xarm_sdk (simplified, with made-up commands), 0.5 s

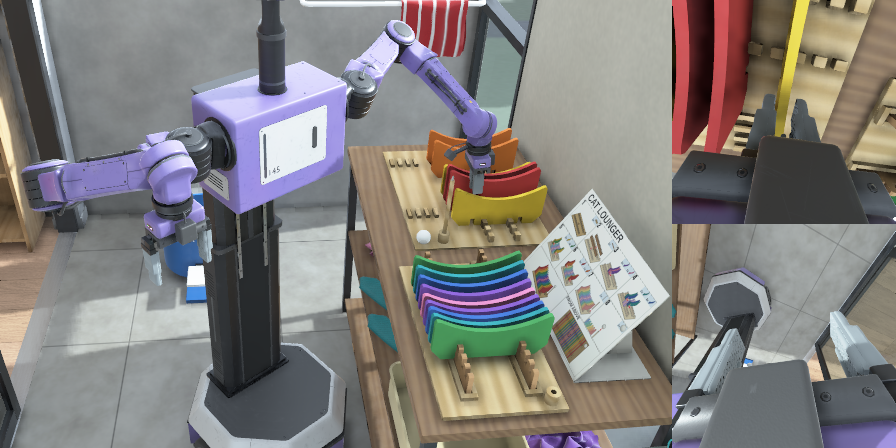R 328 -429 419, 0 0 -100, 0 -100 0, 94. L 256 582 143, 6 9 -99, 82 -58 0, 20. Base. Camera 1241 -902 1244, -59 55 -59, 67 75 4
right.set_servo_cartesian([328.3, -429.4, 419.2, -180.0, -0.2, 0.1])
right.set_gripper_position(850)
left.set_servo_cartesian([255.7, 581.5, 143.2, -179.9, -6.2, 54.9])
left.set_gripper_position(181)
base.move(0.0, 0.0, 0.0)

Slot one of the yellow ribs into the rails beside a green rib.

right.set_servo_cartesian([329.0, -429.0, 419.1, -180.0, -0.2, 0.0])
left.set_servo_cartesian([298.3, 640.2, 96.6, -179.9, -6.2, 54.9])
